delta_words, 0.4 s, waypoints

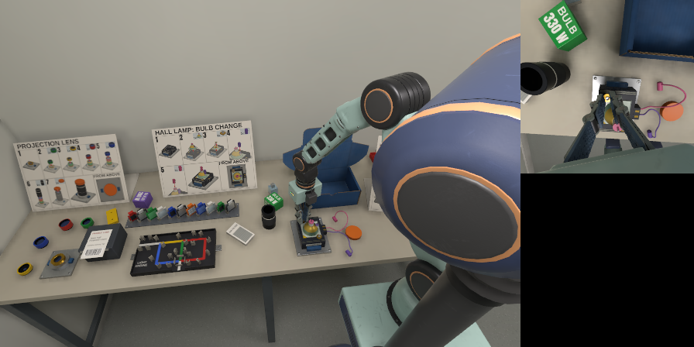R 113 826 645, 0 100 0, 91 0 42, 14. Base. Camera 896, -4 68 73, 100 5 0

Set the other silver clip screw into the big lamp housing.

R up 2 tipaway 0 close 2 B500500500
